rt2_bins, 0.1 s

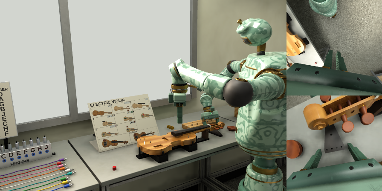R 245 -401 16, -21 35 -91, 86 51 0, 84. L 419 300 314, -1 0 -100, -7 100 0, 13. Base. Camera 348 1404 684, 19 -95 -23, -98 -19 -3

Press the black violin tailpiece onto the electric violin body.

0 128 128 128 128 128 128 146 128 128 128 128 128 128 225 128 128 128
